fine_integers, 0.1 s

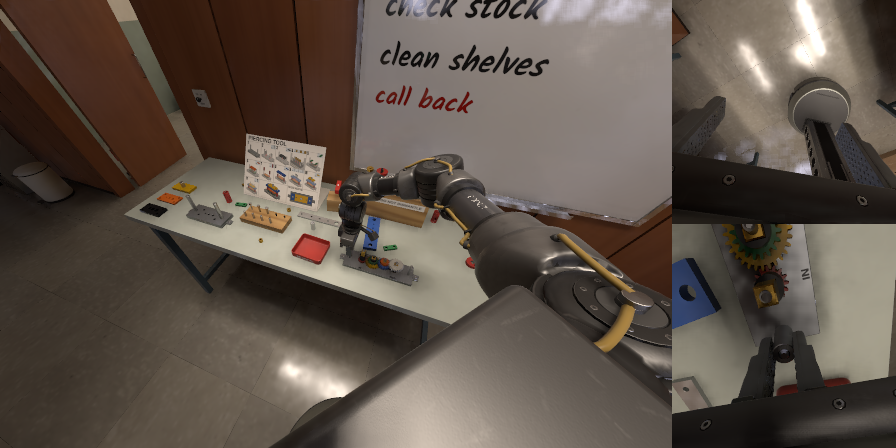R 562 -333 59, 0 0 -100, -67 75 0, 18. L 467 428 469, 0 0 -100, 0 -100 0, 110. Base. Head -28 46. Camera 122 -38 747, 61 -33 -72, -47 -88 0
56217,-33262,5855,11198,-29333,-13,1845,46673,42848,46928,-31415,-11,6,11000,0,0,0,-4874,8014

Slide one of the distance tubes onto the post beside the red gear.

56172,-33204,4626,11221,-29356,2,941,46643,42867,46928,-31420,-11,3,11000,3,-1,-1,-4868,8017
